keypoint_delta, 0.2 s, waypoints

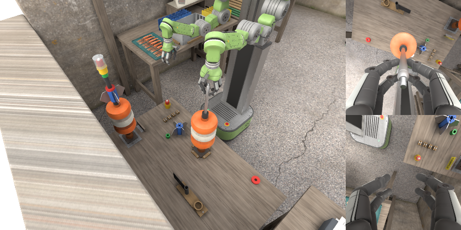R -71 846 1215, -1 100 0, -54 0 -84, 54, tips 18 -35 146, 18 35 147, -18 34 147, -18 -35 146. L 140 675 703, 0 100 0, -84 0 54, 12, tips 19 13 147, 18 -14 147, -18 -10 145, -18 10 145. Base. Camera 1235, -4 77 64, 100 6 0

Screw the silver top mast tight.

R500500500502500504497500496i500500500m500500500r500500500 L500500501509500492489500504t500468478i500546465m500541467r500459468 B500500500
